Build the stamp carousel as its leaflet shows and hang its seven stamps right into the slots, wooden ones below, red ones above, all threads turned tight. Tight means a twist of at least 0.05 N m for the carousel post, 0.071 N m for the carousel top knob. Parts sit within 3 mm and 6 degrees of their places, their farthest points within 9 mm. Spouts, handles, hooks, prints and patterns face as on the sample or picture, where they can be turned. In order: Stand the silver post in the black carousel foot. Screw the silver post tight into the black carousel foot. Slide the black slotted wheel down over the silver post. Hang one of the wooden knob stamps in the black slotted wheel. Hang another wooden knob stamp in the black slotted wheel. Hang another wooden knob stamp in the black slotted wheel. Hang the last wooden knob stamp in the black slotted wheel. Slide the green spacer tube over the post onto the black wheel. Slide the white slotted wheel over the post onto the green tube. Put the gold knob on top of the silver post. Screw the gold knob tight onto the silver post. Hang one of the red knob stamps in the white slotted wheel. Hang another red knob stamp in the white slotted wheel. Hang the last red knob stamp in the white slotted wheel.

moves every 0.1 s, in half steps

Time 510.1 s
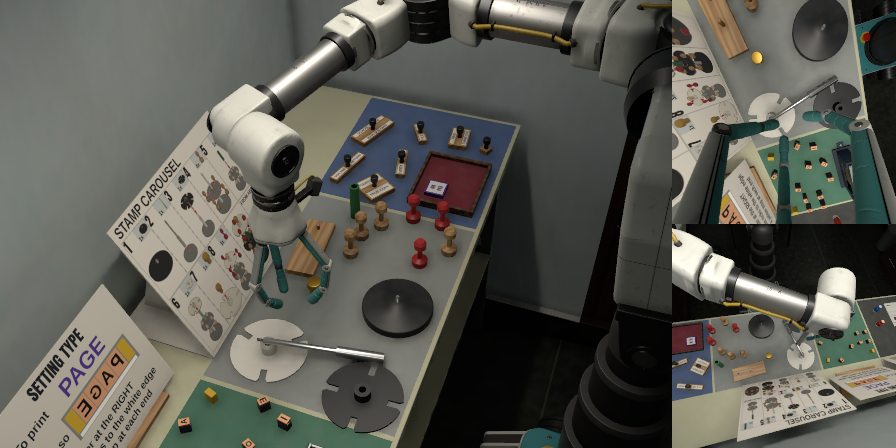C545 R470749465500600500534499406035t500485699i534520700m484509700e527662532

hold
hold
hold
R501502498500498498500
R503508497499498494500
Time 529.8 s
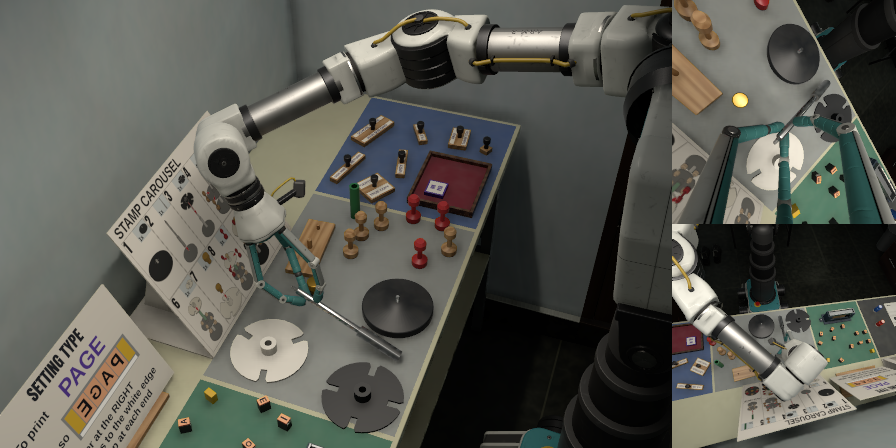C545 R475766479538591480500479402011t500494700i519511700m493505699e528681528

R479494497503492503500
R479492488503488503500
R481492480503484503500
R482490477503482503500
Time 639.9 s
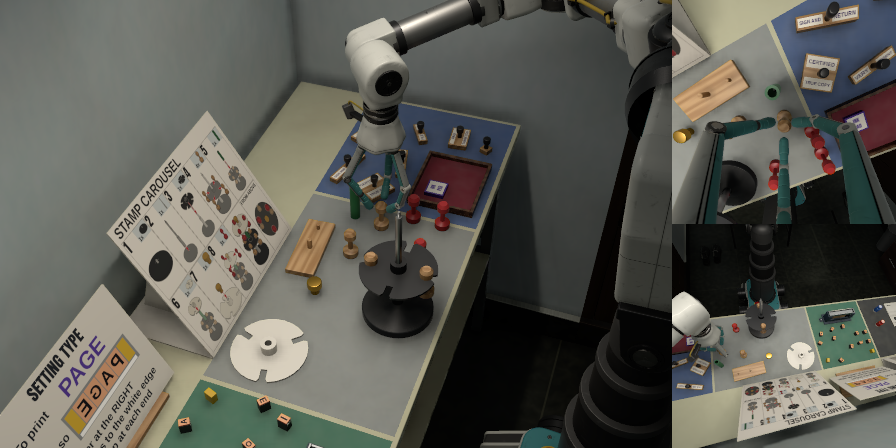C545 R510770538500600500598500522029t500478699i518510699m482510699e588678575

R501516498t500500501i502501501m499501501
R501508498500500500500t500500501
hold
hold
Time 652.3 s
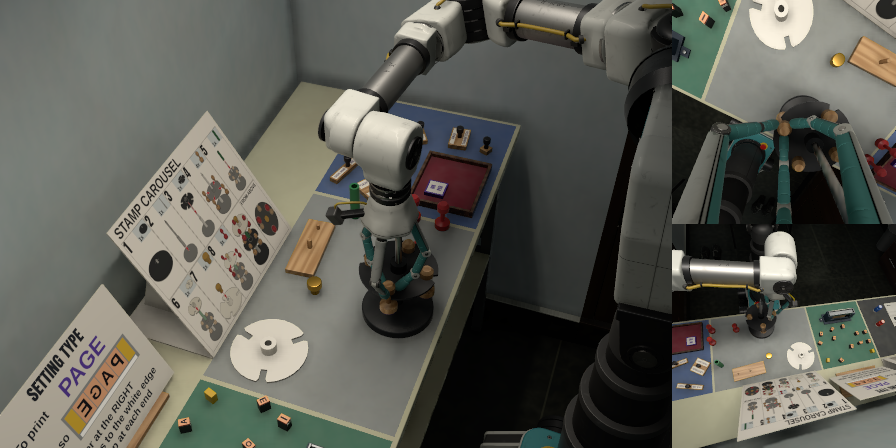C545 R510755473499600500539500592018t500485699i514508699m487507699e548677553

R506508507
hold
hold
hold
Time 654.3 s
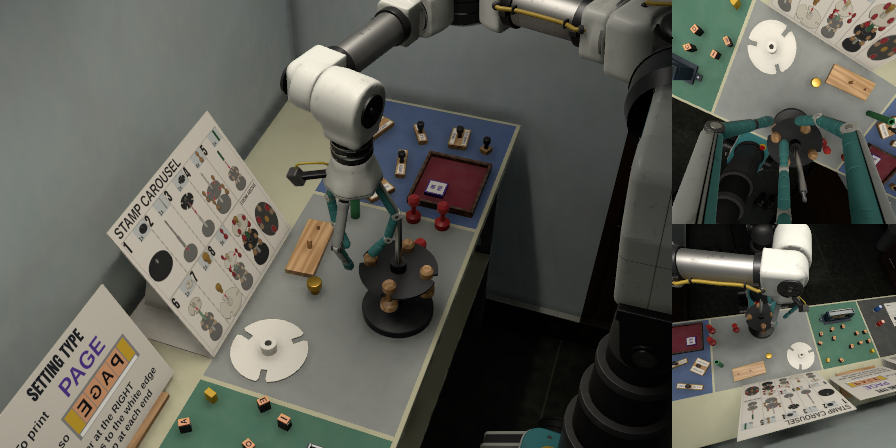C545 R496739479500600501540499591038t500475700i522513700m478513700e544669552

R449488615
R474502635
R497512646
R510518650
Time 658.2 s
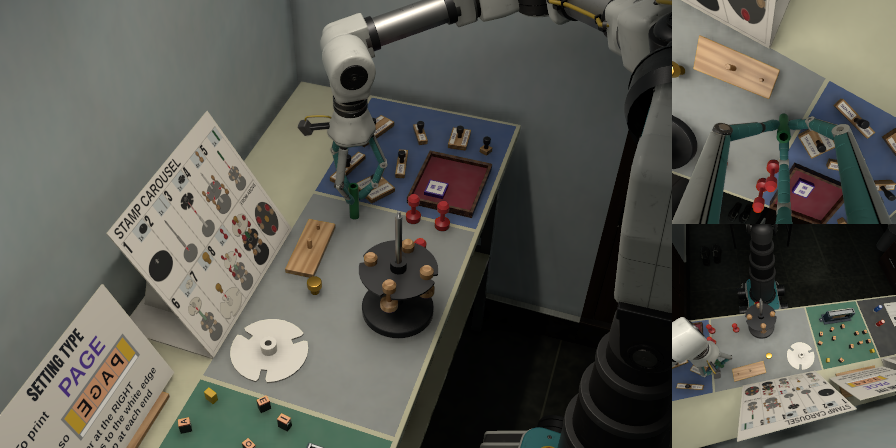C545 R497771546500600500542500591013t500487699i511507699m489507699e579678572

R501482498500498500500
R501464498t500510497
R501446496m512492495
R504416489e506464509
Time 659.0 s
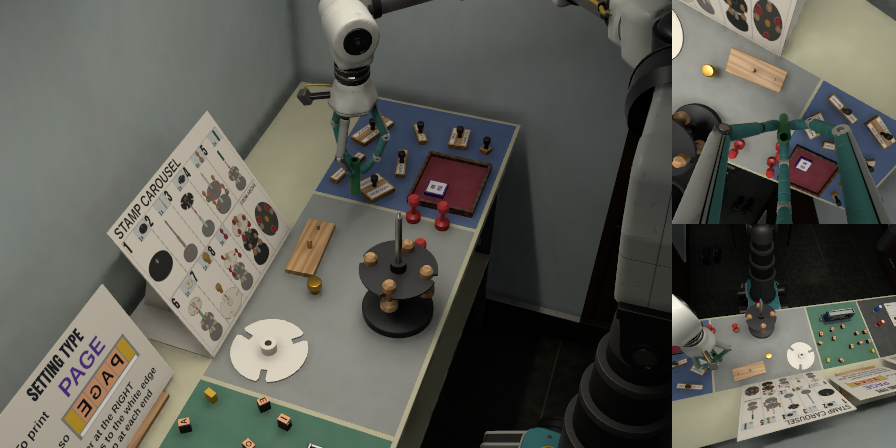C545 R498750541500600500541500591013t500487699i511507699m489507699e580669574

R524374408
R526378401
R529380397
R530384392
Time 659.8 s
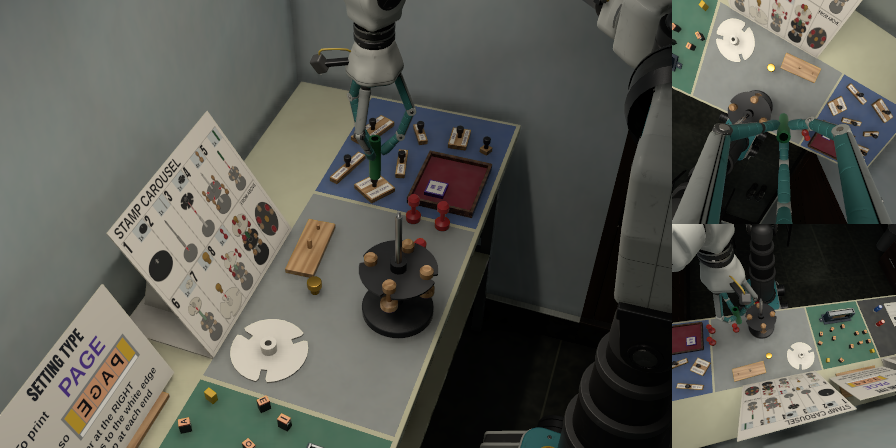C545 R507714509500600500541500591013t500487699i511507699m489506699e569655570

R538422374
R536452383
R530484399
R522512427
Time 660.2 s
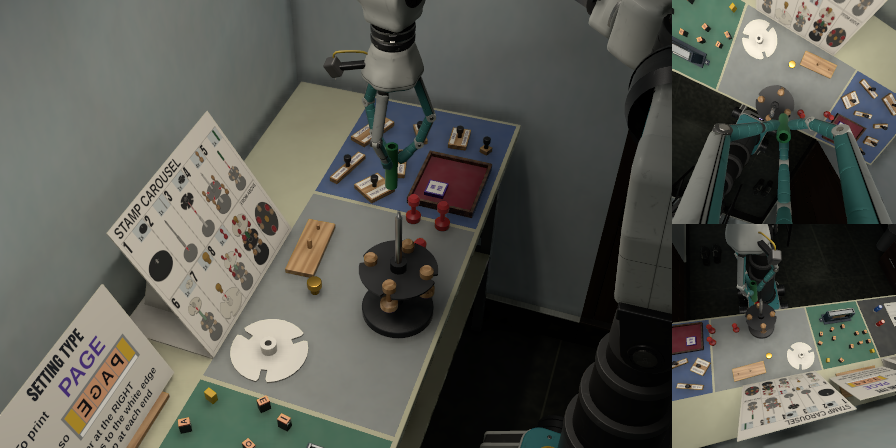C545 R512705493500600501541499591013t500487699i511507699m489506699e559650564

R514528454
R509530475
R506524488
R503514493
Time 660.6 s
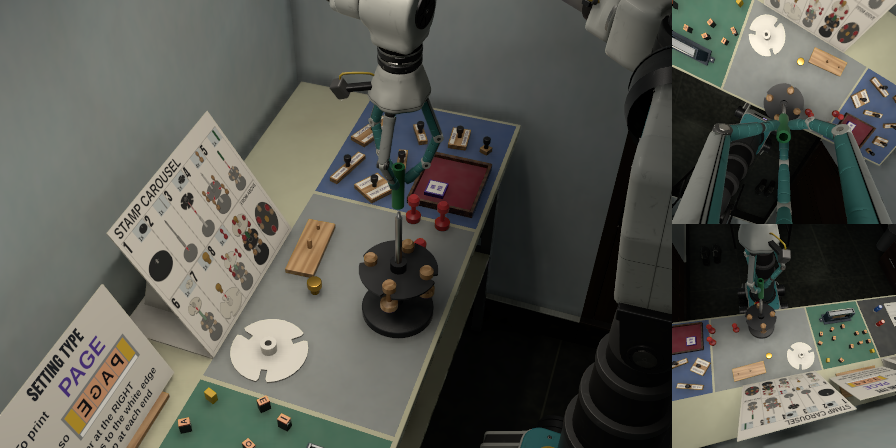C545 R514708486500600500542499591013t500487699i511507699m489506699e555652562

hold
hold
hold
hold
R501500498
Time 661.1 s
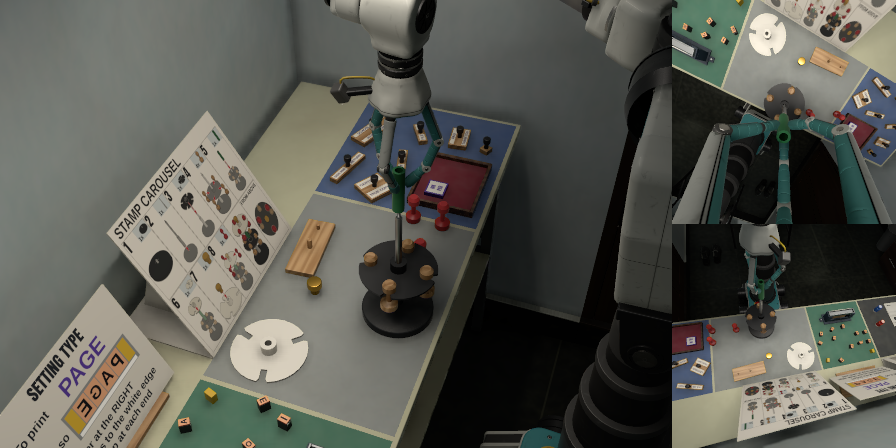C545 R514710485500600500541500591013t500487699i511507699m489506699e555652562

R501502498
R504508499
R504512499
R504518499
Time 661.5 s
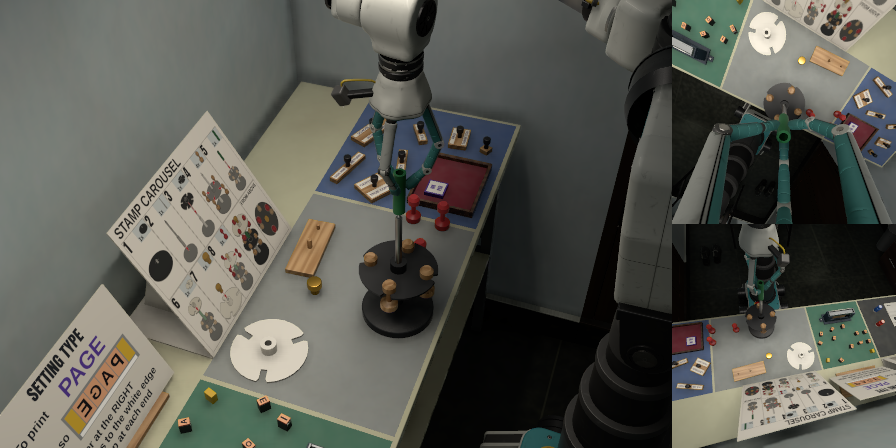C545 R515711486500600500541500591013t500487699i511507699m489506699e556653562

R504522499
R501524498
R501522498
R501518498
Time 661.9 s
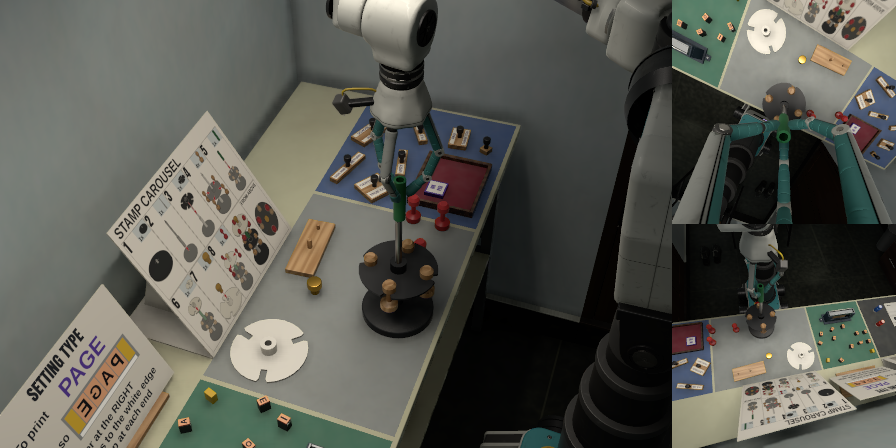C545 R515715486500600500541500591013t500487699i511507699m489506699e556655563

R501512498
hold
R501502498
Ri489491495m511491495
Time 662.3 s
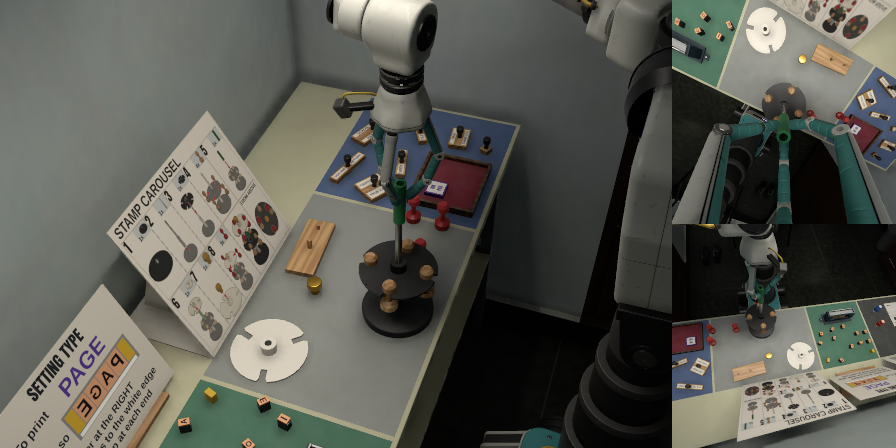C545 R515717486500600500541500591013t500487699i511506698m489506699e556656563

hold
hold
R501508498
R501522498
R501548498
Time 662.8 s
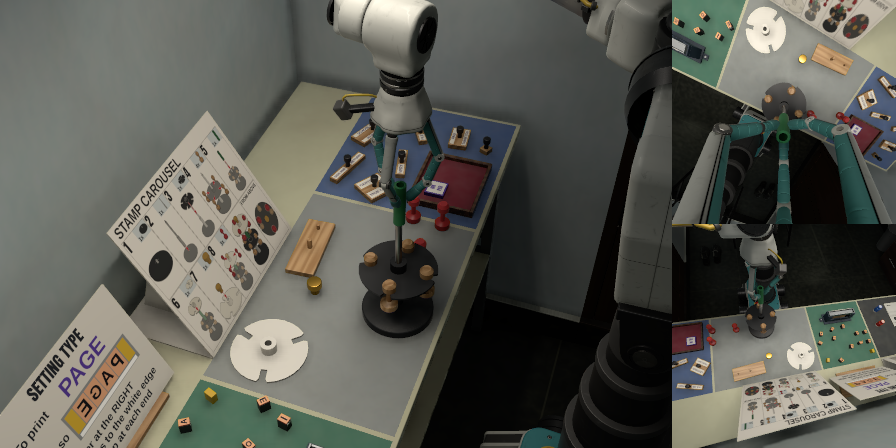C545 R515718486500600500541500591013t500486699i511506698m489506699e556657563

R501570498
R501586498e512542507
R501592498e512542506
R501584498
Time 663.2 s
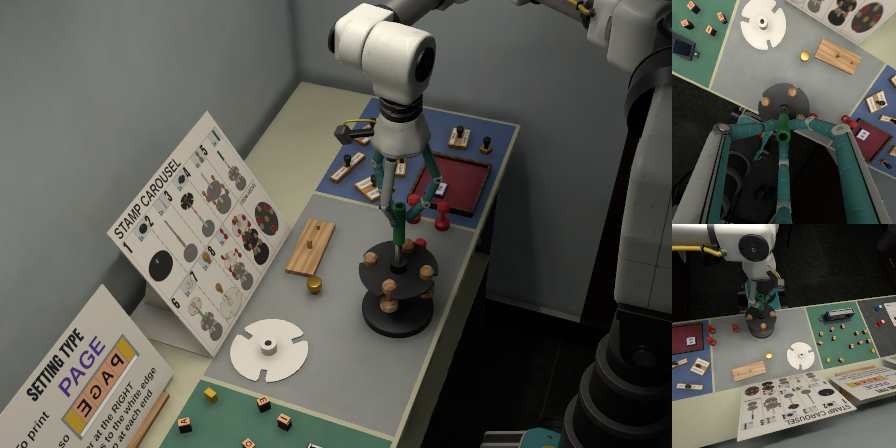C545 R515728486500600500541500591013t500486699i511506698m489506699e557662563

R501572496
R501548496
R501530496
hold
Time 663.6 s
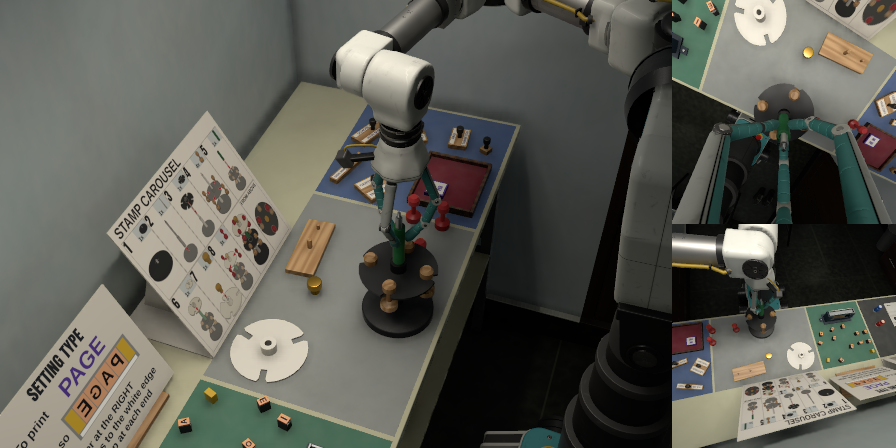C545 R515740486500600500541500591013t500486699i511506698m489506699e557667563

R501504498
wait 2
Rt500505499i494496498m505495498
Rt500501500i500500501m500500501
R501500498500502500500t500499500i501500500m499501500
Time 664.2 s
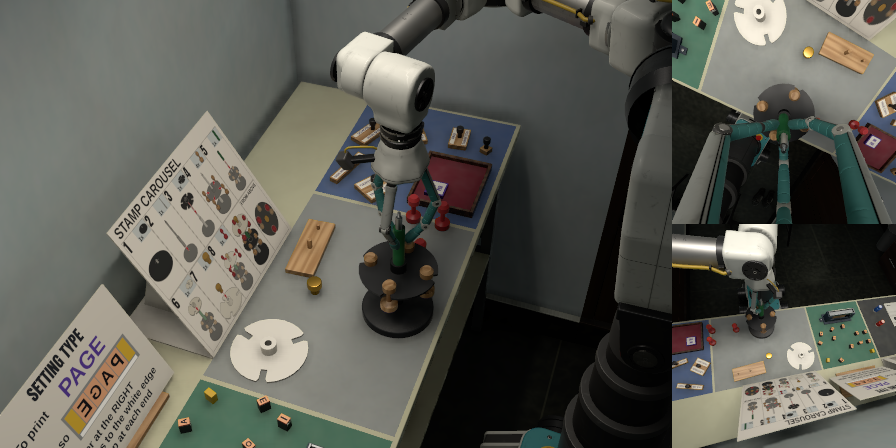C545 R515740486500600500541500591015t500486699i512507699m488506699e558667563

Rt500499500i501501500m499501500
Rt500498499i502501499m498501499
Rt500497500i502501500m498501500
R501488498t500491500i507504500m492504500
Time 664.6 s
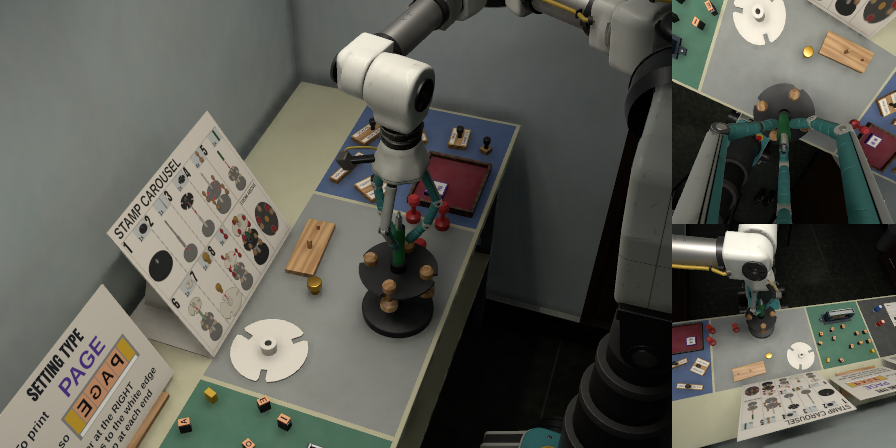C545 R515741486500600500542500591019t500484699i514508699m487508698e558667563

R501474498500498500500t500489501i510506501m489506501
R500446498
R499418494t500496500i505503500
R491400488m498501500
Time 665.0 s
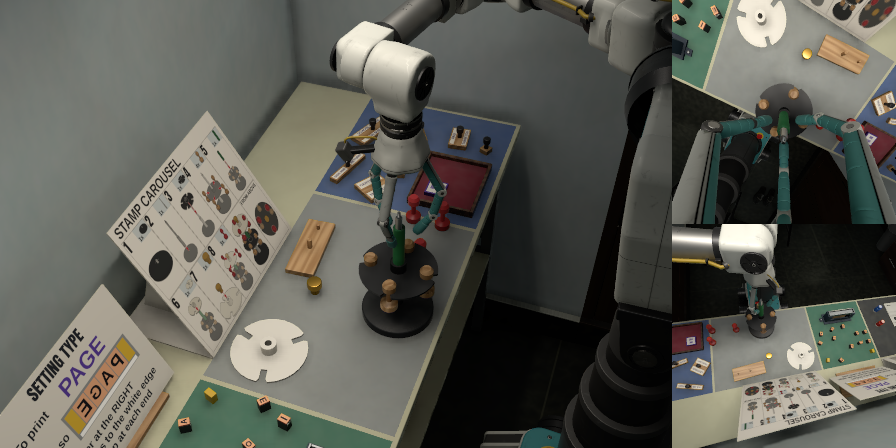C545 R515734486500600500541500591043t500472700i524514699m476514699e557664563

R480398478i501501500
R461420464500502500500
R438452453
R413496444
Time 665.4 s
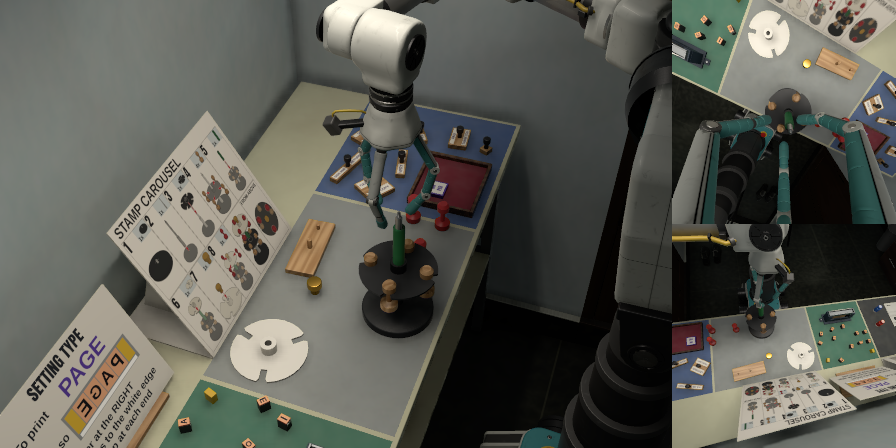C545 R511722483500600500542500591045t500471699i525515699m475514699e551658559

R394534442
R385566449
R385584457500502502500
R389598464
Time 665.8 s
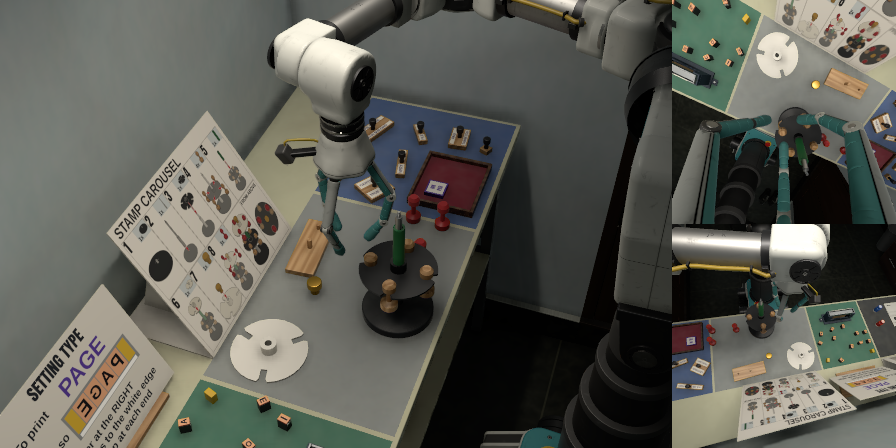C545 R493729473501600500542500591045t500471699i525515699m475514699e540662548

R392606470
R396612475
R398616478
R405620479500502502500
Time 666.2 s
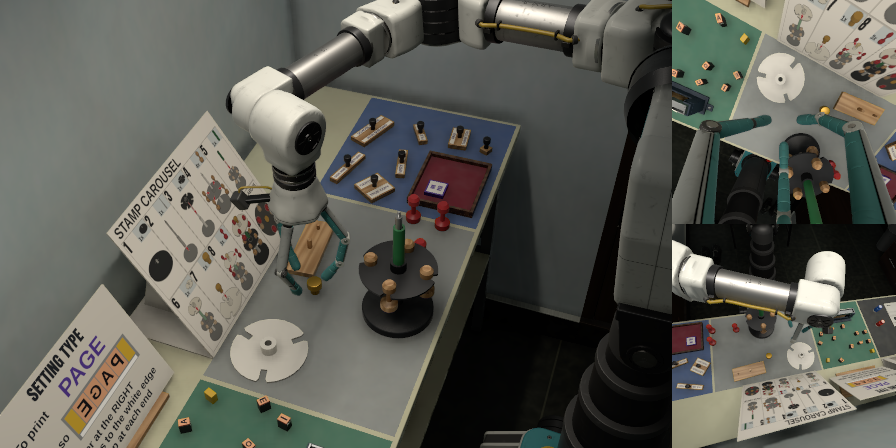C545 R476746469501600500543500590045t500471699i525515699m475514699e532670538

R409622480
R422624481
R434620482
R458598487
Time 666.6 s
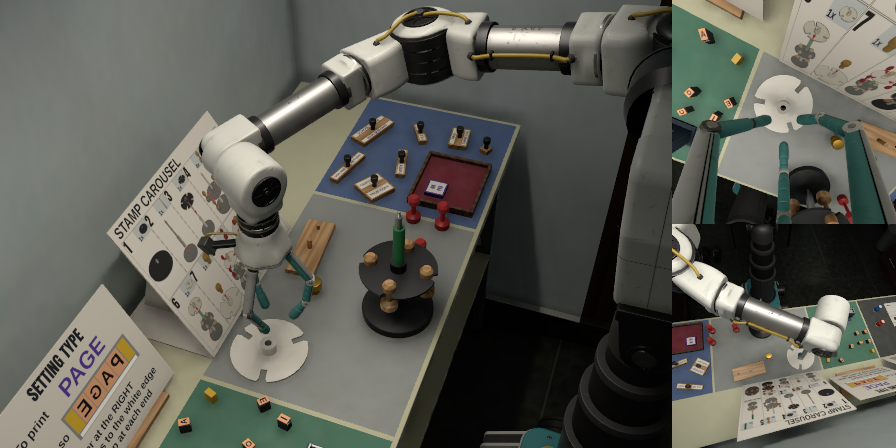C545 R463765466501600500544500590045t500471699i525515699m475514699e527680526

R477570491
R491540496
hold
R500506498500502502500
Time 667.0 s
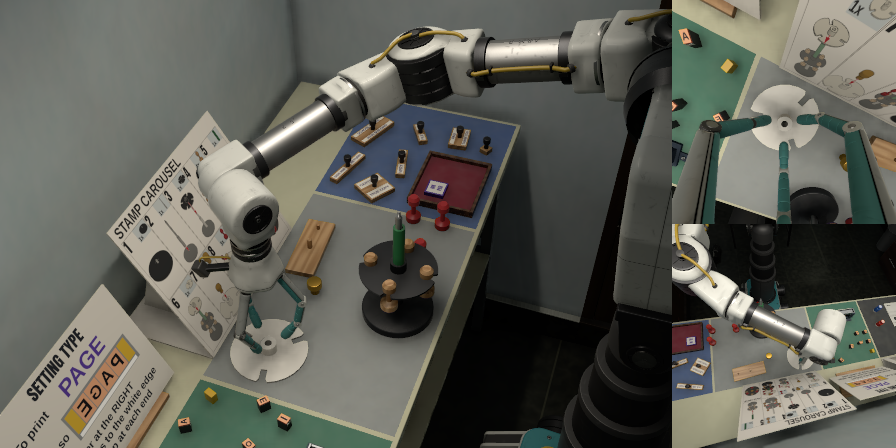C545 R460774465501600500544500590045t500471699i525515699m475514699e526684522

hold
hold
hold
R501502498t500502500i498499500m502499500
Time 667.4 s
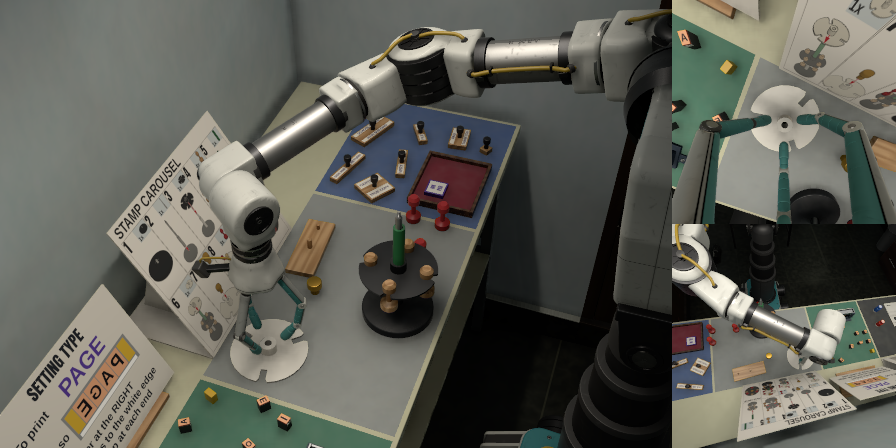C545 R459775465500600500544500590045t500471699i525515699m475514699e526684522

R501510498t500504500i496498500m504498500
R501520498t500504500i496498500m504498500
R501526498t500503499i496498499m504498499
R503526497t500507498i491495497m509495497
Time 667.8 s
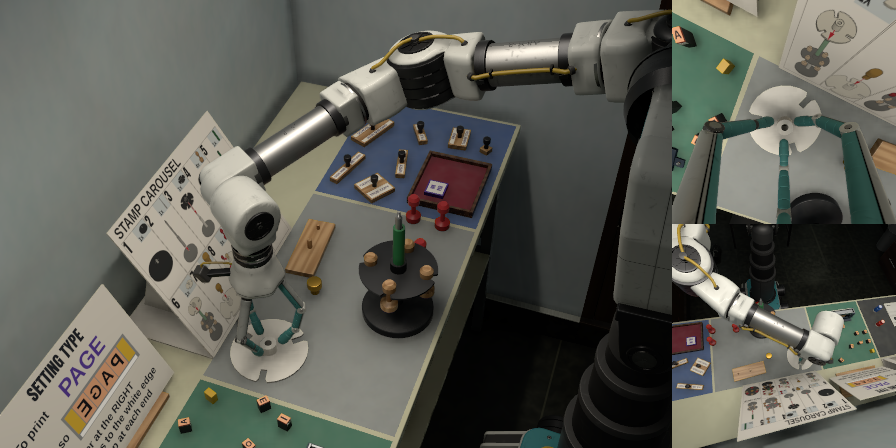C545 R460778465500600500544500590033t500477699i520512699m480511699e526685521

R503522497t500501500i498499500m502499500
R501514498t500503499i496497499m505497499
Rt500497501i505502502m495503502
Rt500497501i504502501m496502501
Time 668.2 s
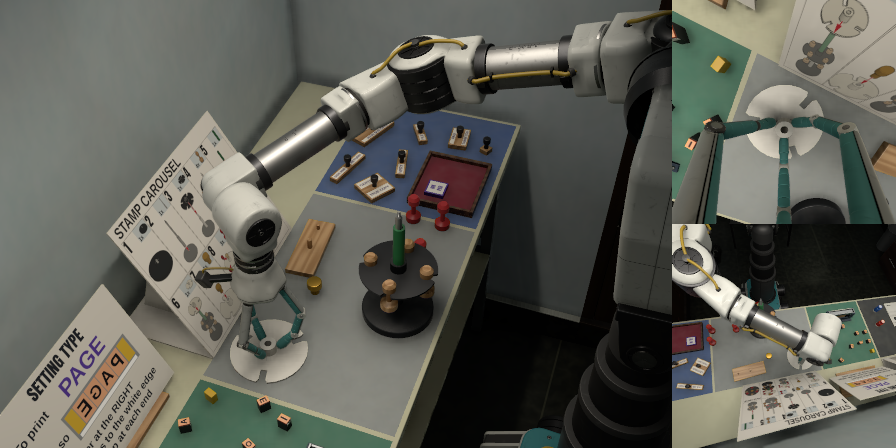C545 R460781465500600500544500590030t500478698i519511699m482510699e527687521

Rm496503501
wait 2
R501498498502498500500t500505500i496498500m504497500
Rt500510500i491495500m509494500
Rt500501500i499499500m501499500
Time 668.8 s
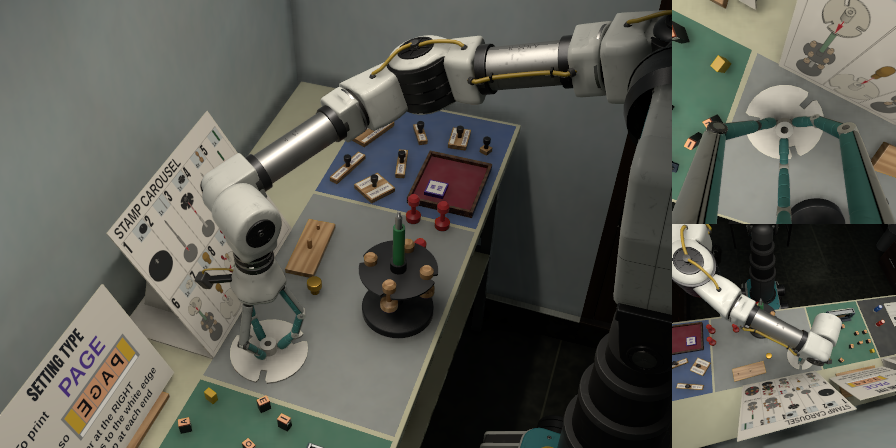C545 R460781465500600500544500590025t500482699i517510699m484509699e527687520

Rt500504499i494497498m506497498
Rt500509497i488493495m512493495
Rt500513496i483490494m517491494
R501492498
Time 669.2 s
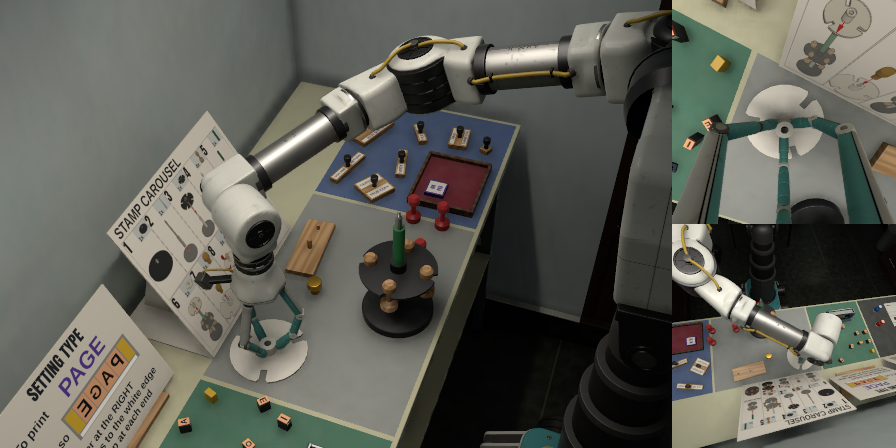C545 R460781465500600501544499590021t500484699i516509699m486508699e526687520

R501484498
R500466500500502500500
R502448500500500500500
R506418501500496500500
